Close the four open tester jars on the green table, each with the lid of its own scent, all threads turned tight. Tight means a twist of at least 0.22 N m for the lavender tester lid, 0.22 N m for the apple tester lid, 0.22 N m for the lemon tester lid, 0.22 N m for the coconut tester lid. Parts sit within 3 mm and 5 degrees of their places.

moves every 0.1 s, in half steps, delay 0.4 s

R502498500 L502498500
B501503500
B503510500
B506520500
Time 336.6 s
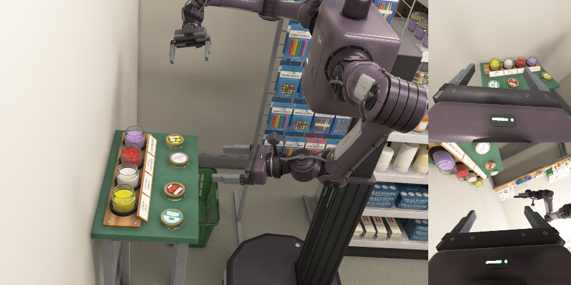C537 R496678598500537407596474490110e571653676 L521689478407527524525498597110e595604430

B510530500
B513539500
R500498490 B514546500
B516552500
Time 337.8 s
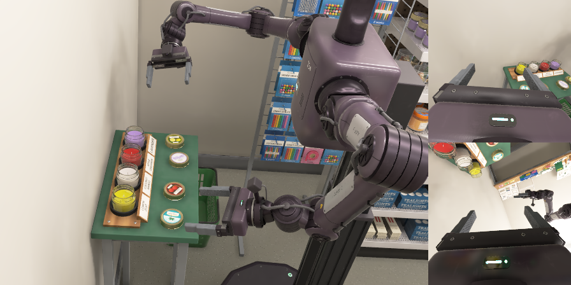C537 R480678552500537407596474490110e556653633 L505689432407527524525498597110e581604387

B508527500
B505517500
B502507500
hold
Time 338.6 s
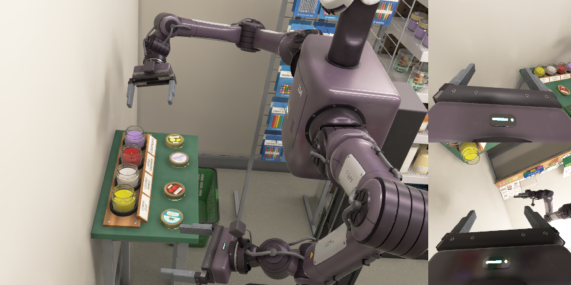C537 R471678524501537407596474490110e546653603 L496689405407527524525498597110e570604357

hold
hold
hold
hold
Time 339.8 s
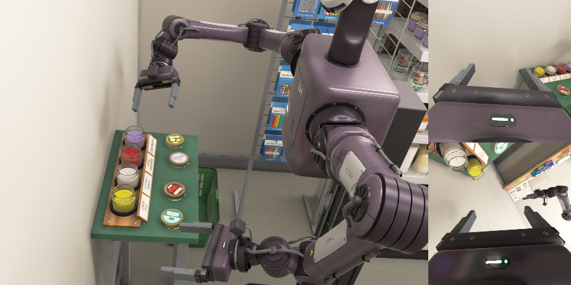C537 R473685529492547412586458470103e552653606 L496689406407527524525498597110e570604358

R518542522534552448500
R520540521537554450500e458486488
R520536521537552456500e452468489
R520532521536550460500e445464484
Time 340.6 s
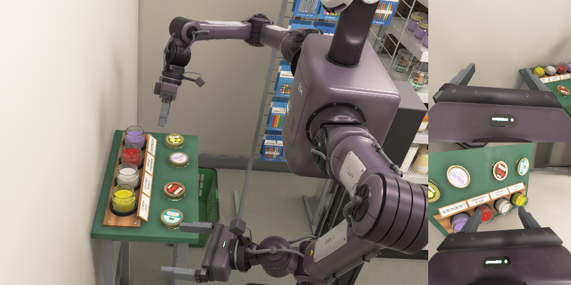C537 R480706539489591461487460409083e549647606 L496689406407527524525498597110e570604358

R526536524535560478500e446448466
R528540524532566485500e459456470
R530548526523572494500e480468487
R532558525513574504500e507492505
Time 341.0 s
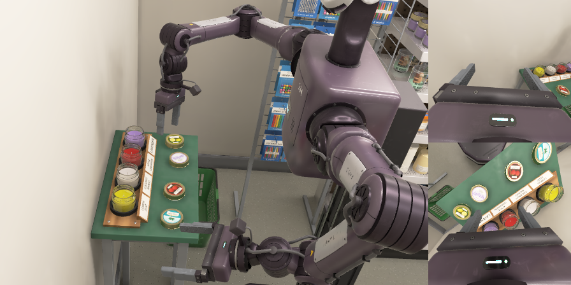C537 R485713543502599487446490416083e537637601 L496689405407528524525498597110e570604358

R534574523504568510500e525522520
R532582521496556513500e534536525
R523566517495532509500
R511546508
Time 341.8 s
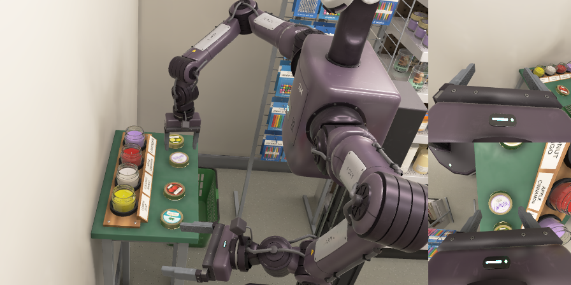C537 R495738552500600500402500481083e539636602 L496689406407527524525498597110e570604358

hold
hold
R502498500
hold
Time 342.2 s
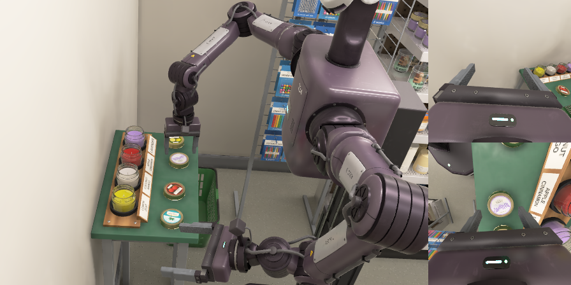C537 R495741552500600500402500480083e538638602 L496689405407527524525498597110e570604358

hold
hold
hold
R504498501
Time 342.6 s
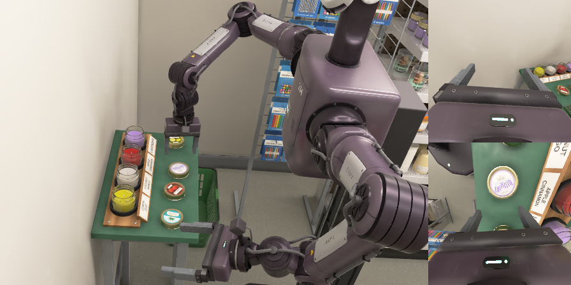C537 R495742552500600500402500480083e538638602 L496689406407528524525498597110e570604358

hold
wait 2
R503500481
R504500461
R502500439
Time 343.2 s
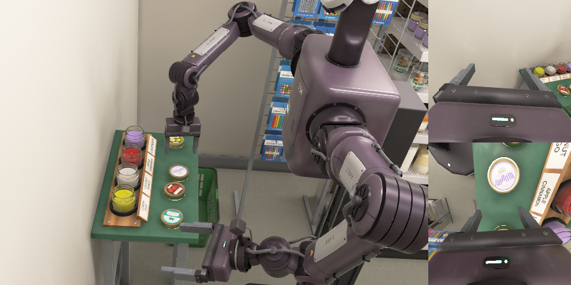C537 R495741552500600500402500480083e538638602 L496689405407527524525498597110e570604358

R503504429
R505520441
R504536461
R503534481500500500500
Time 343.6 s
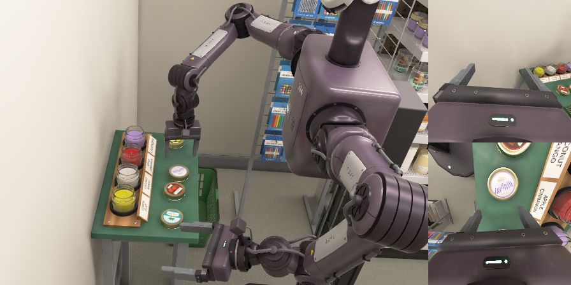C537 R496742546500600500402500480083e536639600 L496689406407528524525498597110e570604358

R502524498e488504486
R503516504e495500495
R502508502
R502504502
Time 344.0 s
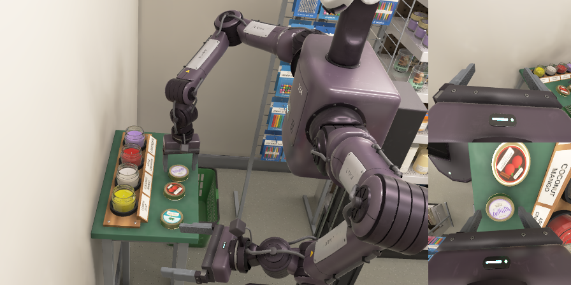C537 R496748534500600500402500480083e527644591 L496689405407528524525498597110e570604358

R500502500
hold
hold
hold
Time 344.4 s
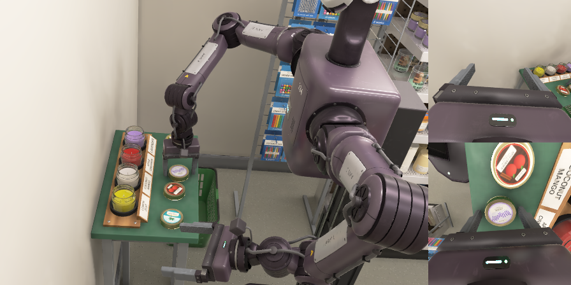C537 R496750534500600500402500480083e527644591 L496689405407527524525498597110e570604357

R502498502500500500460
R502498502500500500460
R502498502500500500460
hold
R502500502
R502500502500500500460
R502500502500500500490
R502500502500498500490
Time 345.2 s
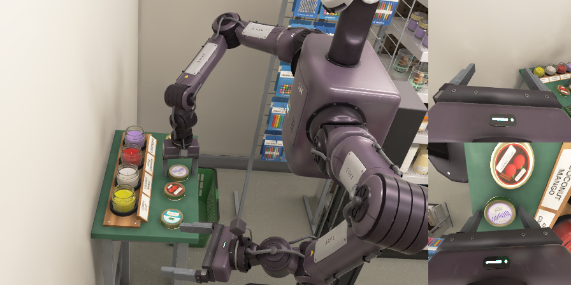C537 R496750534500600500402500480082e527644590 L496689405407527524525498597110e570604357

R502488502500498500490
R502468502
R493446507
R477428520
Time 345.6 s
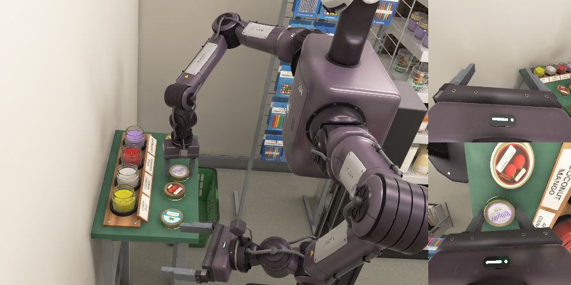C537 R496750534500600500402500480067e526644590 L496689405407527524525498597110e570604357

R457426535500496500500
R438438546500492500500
R428454556500492500500
R423462561500490500500
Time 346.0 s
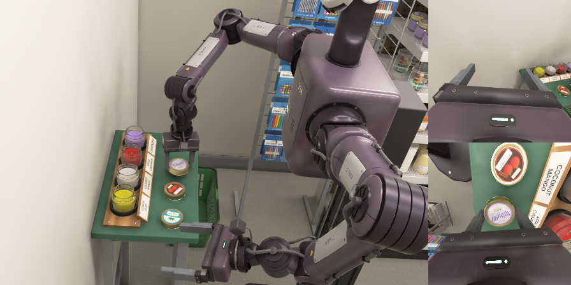C537 R493740536500600500402500479067e528639593 L496689405407527524525498597110e570604357

R419472562500490500500e484480486
R419484562500490500500e476486477
R421492561500490502500e474490474
R426496558500490502500
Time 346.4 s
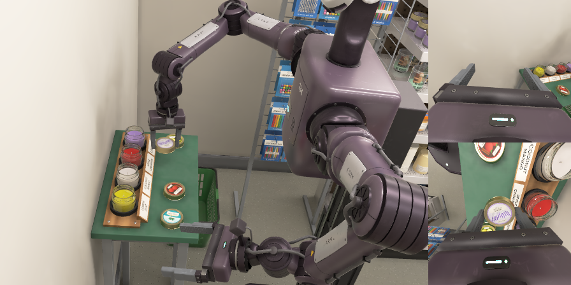C537 R480729546500600500403500474067e529635595 L496689405407527524525498597110e570604357

R440500546500492502500
R464510530500494502500
R484512515
R497510507
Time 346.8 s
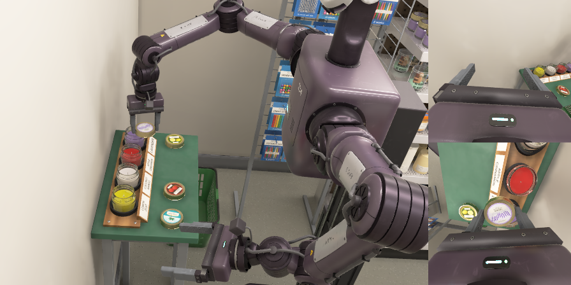C537 R462726560501600500406500466067e525631591 L496689405407528524525498597110e570604358

R500506502
R502504500
R502502500
hold
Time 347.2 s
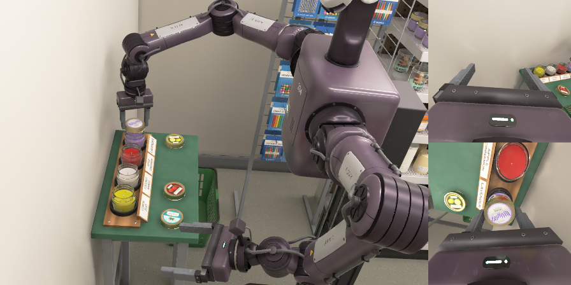C537 R455728565500600500407500463067e521632586 L496689405407528524525498597110e570604358

hold
hold
R504512501
R504524501
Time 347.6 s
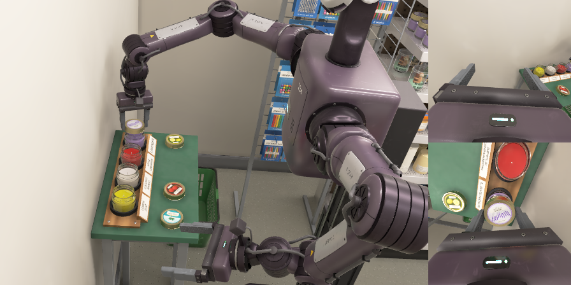C537 R454729565500600500407500463067e521633586 L496689405407528524525498597110e570604358

R502526500
R502518500502500500500
R502512502
R502506500500502500500
R502506500500514500500
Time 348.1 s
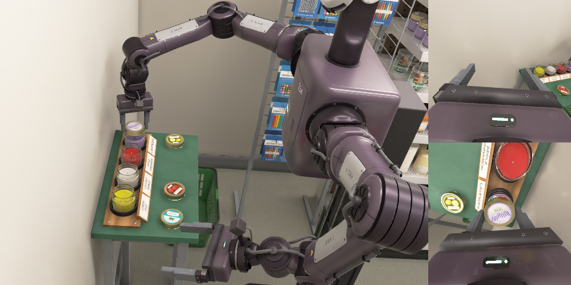C537 R455732565500600500407500463067e521634585 L496689405407527524525498597110e570604358

R502506500500530500500
R502506500500556500500
R502506500500578500500
R502506500500592502500
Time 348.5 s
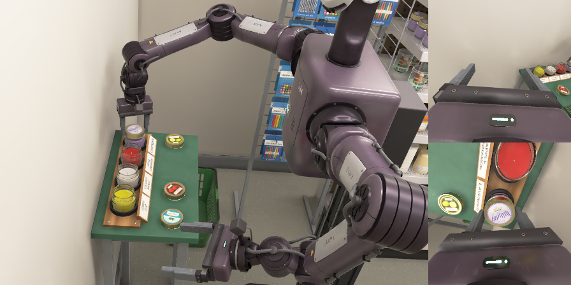C537 R455735565500600500406500465067e520636584 L496689405407527524525498597110e570604358

R502506500500600502500
R502506500500602502500e502516500
R502506500500602502500
R502506500500602502500
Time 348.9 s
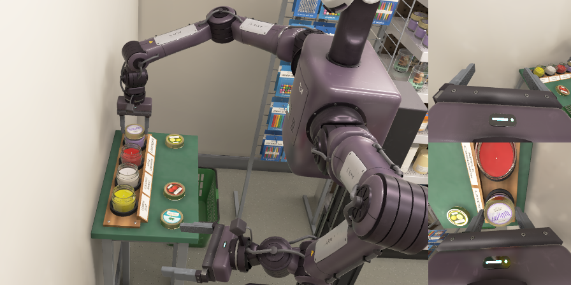C537 R455735565500600500401500511067e521639585 L496689406407527524525498597110e570604357

R500506500500602502500
R502506500500602502500
R502506500500602502500
R502506500502592500500
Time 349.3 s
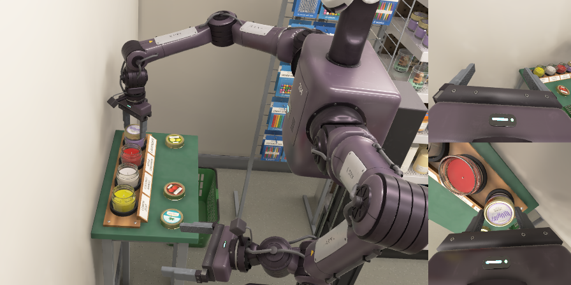C537 R455735565500600500429500570067e521641585 L496689405407527524525498597110e570604358

R502506500502578500500e497508492
R502506500502556500500
R502506500502536500500
R502506500502518500500
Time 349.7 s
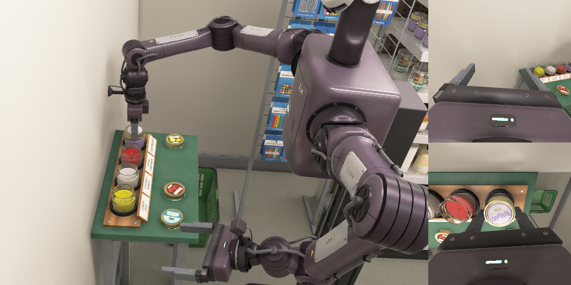C537 R455735565500600500506500600067e523646585 L496689405407527524525498597110e570604358

hold
hold
R502506500502500500515
hold
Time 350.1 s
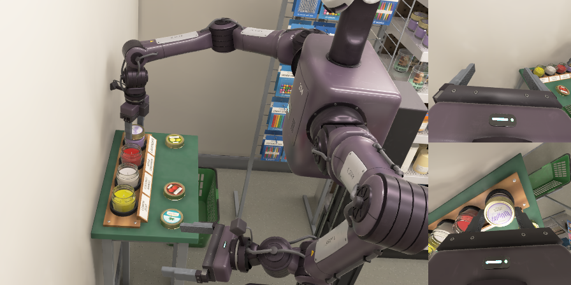C537 R455735565500600500540500591067e523647585 L496689405407527524525498597110e570604357

hold
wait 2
R502500502
R502496502500498500500
R504496501500486500500
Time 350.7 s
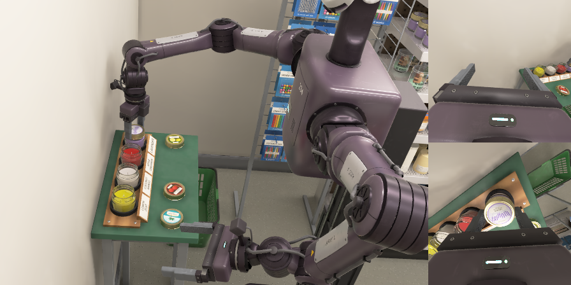C537 R455735565500600500543500590067e523647585 L496689405407527524525498597110e570604357

R504496501500470500500
R502498502500446500500
R502498500500422500500
R502498500498408500500
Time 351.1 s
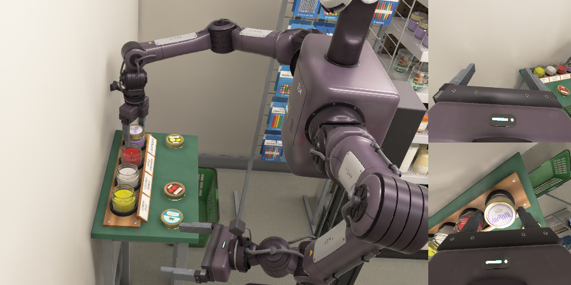C537 R454736565500600500542500591082e522647585 L496689405407528524525498597110e570604358

R502498502498402500500
R502498502500400500500e491472493
R502498502500398500500
R502496500500398500500e491474491
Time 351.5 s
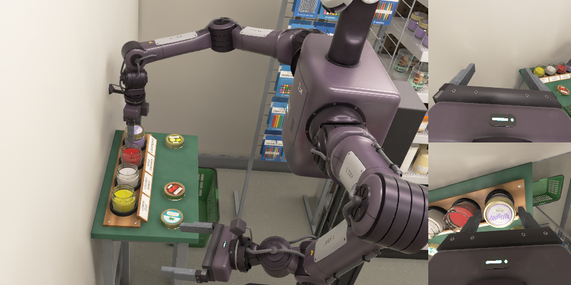C537 R455736565500600500494500600082e522645585 L496689405407528524525498597110e570604358

R504500499500400500500
R502498502500400500500
R502498502500402500500
R502498500500410500500e492482489
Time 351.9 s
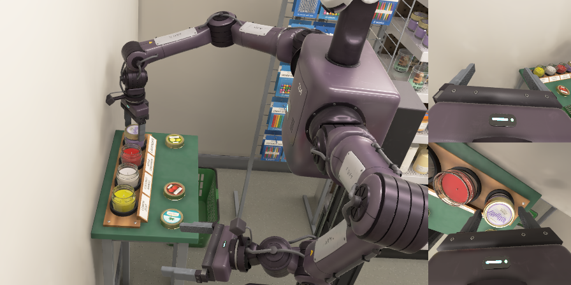C537 R454735565500600500433500575082e521641585 L496689406407527524525498597110e570604358

R504498499500422500500
R502498500498444500500
R502498502498468500500
R502498502500486500500
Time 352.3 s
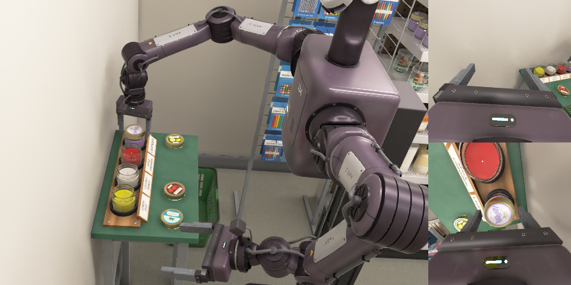C537 R455735565500600500400500500082e520636584 L496689405407527524525498597110e570604358

hold
hold
hold
R502498502500500502460
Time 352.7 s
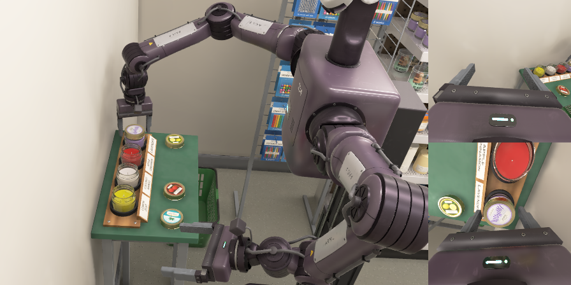C537 R455735565500600500407500464082e519634584 L496689405407527524525498597110e570604358

R502498502500500502460
R502498500500500500460
hold
hold
R504500501500500500460
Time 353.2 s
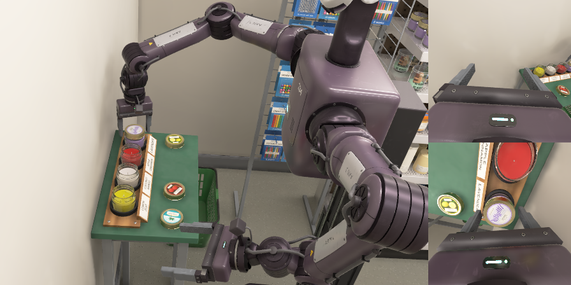C537 R455735565500600500407500463082e520634584 L496689405407528524525498597110e570604358

R502500500498500500490
R502500500498500500490
R502500500500506502490
R502500500500518502500
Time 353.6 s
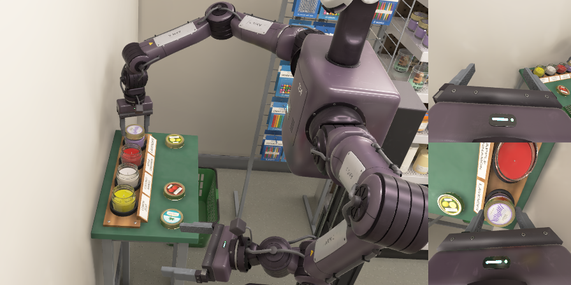C537 R455735565500600501407501463068e519634584 L496689405407527524525498597110e570604358

R502500500500538500500
R502500500500560502500
R502500500500580502500
R502500500500592502500e498512498
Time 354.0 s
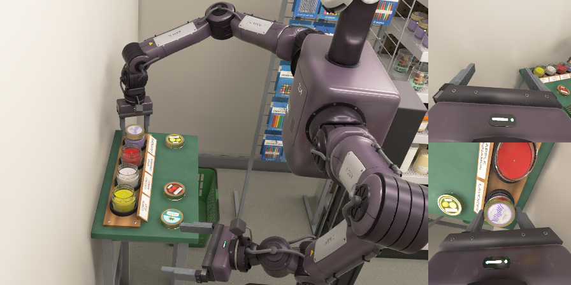C537 R455735565500600500407501465068e519634584 L496689406407527524525498597110e570604358

R502500500500596502500
R502500500500598502500
R502500500500598502500
R502500500502598502500
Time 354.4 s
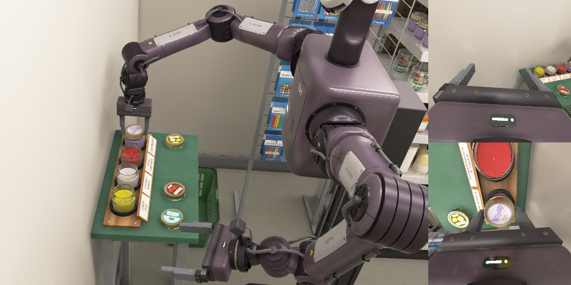C537 R455735565501600500401501515068e520637584 L496689406407528524525498597110e570604358

R502500500502596502500
R502500500502594502500
R502500500502588502500
R502500500502578502500e495506495
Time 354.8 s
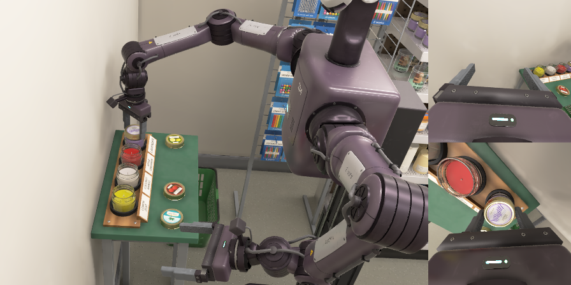C537 R455735565501600500431501572068e521640585 L496689406407528524525498597110e570604357

R502500500502564500500
R502500500502552500500
R502500500502538500500
R502500500502526500500
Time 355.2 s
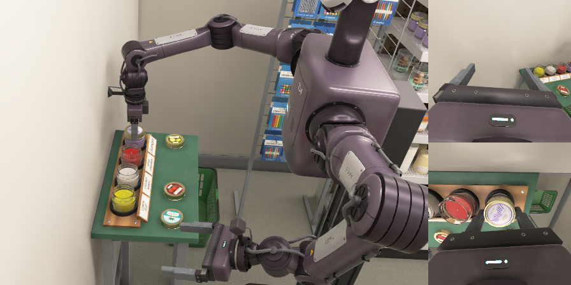C537 R455736565500600499502501600068e522644585 L496689406407528524525498597110e570604358

R502500500502516500500
hold
hold
R502500500502506500515
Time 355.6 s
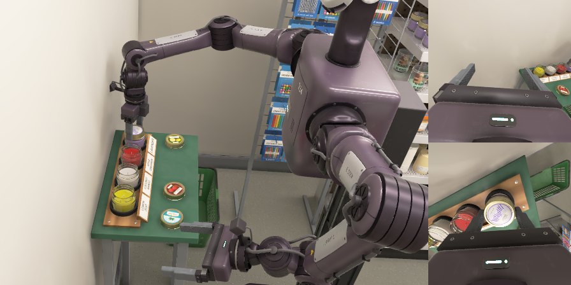C537 R455736565500600499533501594068e522645585 L496689406407527524525498597110e570604358

hold
hold
hold
R504496501
R504484501500492500500
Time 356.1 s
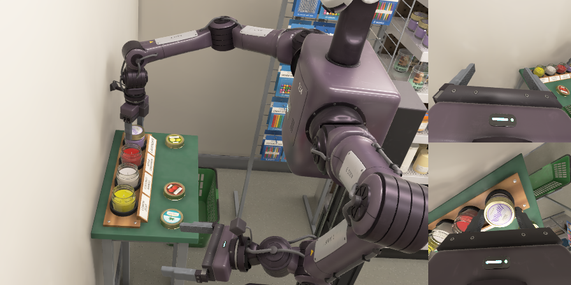C537 R455736565500600499537501593068e522645585 L496689406407527524525498597110e570604358

R505470503500478500500e498478502
R517460507500456500500e502456514
R536458512500436500500e517438530
R560476521500420500500e537450545
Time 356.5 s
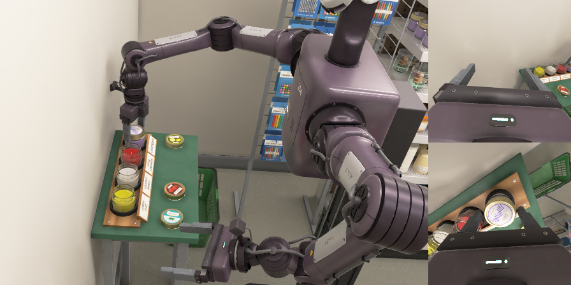C537 R455735565500600500538500592083e522645585 L496689405407528524525498597110e570604358

R581496528500410500500e551472555
R588506533500406498500e557484552
R586508533498406498500
R577524528498406500500
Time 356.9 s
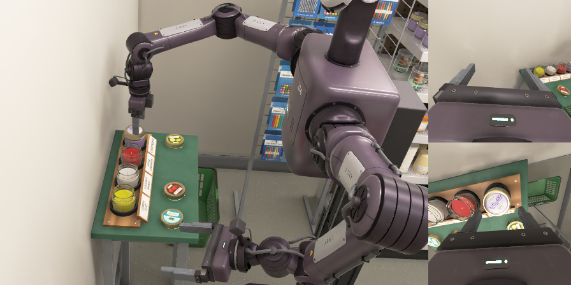C537 R462727568500600501492499600083e527634593 L496689405407527524525498597110e570604357

R568540522500406500500
R551542516500404500500
R534534511500406500500
R521524507500416500500
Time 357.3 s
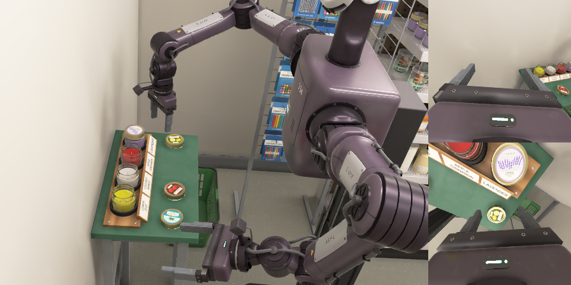C537 R478729573500600500435500576083e538631602 L496689406407527524525498597110e570604358

R513514504500428500500
R509508503500448500500
R507504503500468500500
R504502501500486500500
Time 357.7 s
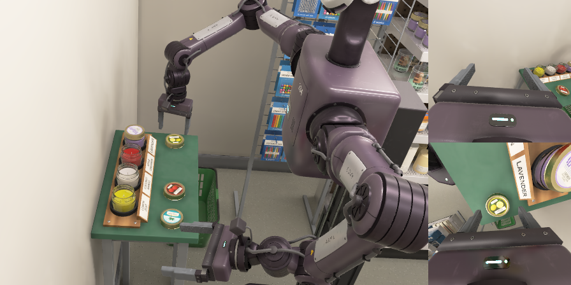C537 R488738577500600500400500507083e546633607 L496689406407527524525498597110e570604358

R504500499500496500500
hold
hold
hold
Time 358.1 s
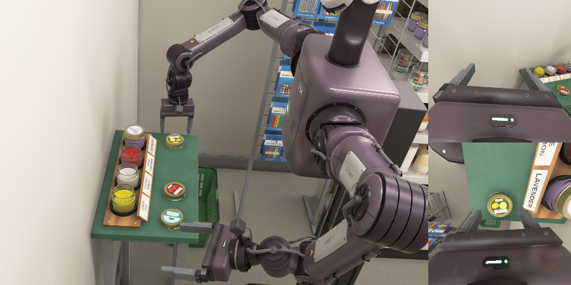C537 R489740577500600500402500480083e546633607 L496689406407527524525498597110e570604358

R500520500
R500540500
R502544502
R500534502e484508490
R502522500e487504492
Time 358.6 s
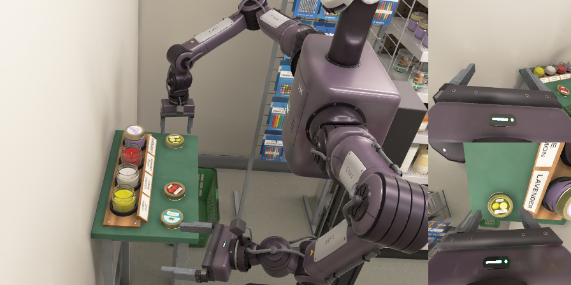C537 R489742577500600500402500480083e546634606 L496689406407527524525498597110e570604358

R502512500e493502495
R502506502
R502502500
hold
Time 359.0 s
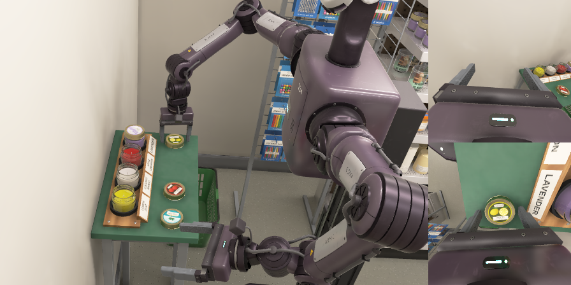C537 R489749577501600500402501480083e543636605 L496689406407528524525498597110e570604358

hold
hold
R502498502500500502460
R502500502500500502460
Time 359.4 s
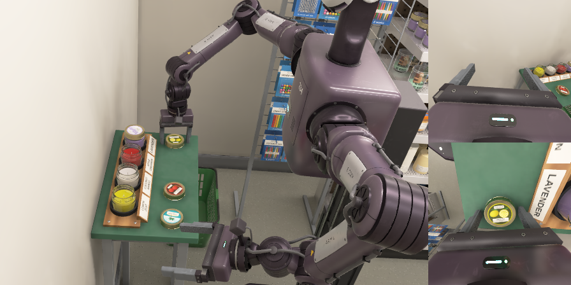C537 R489751577500600500402500480083e542637604 L496689406407527524525498597110e570604357

R502500500500500500460
hold
R502498500500500500460
R502498500500500500460
R502498500500500500490
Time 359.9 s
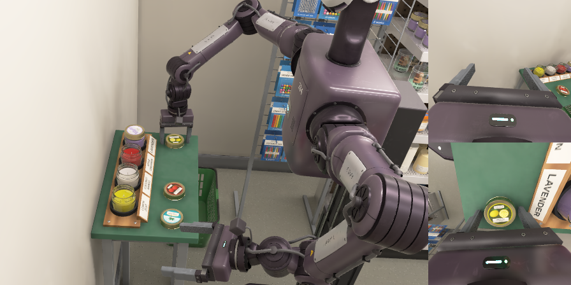C537 R489751577500600500402500480083e543637605 L496689406407527524525498597110e570604357

R502498500500500500490
R502486500500500500490
R502464500
R498444488
R490430465
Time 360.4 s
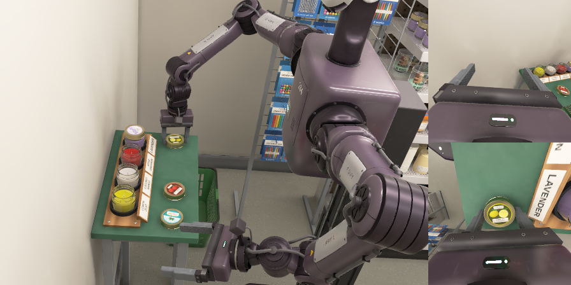C537 R489751577500600500402500480068e543637604 L496689406407527524525498597110e570604357

R480434438500498500500
R470450416500496500500
R467462404500494500500e436486455 Le500498500
R466466400500494500500e433484448
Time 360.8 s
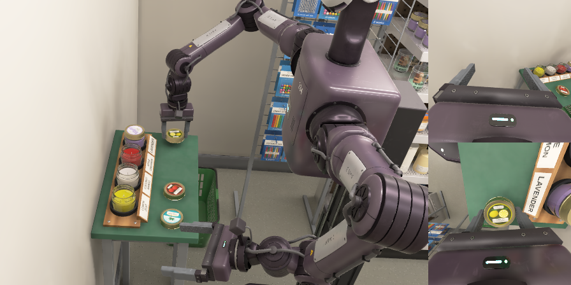C537 R488740574500600500402500480068e544633605 L496689406407527524525498597110e570604357

R466470402500494500500e434490440
R466476402500494500500e435494433
R468484400500492500500
R466490398500492500500
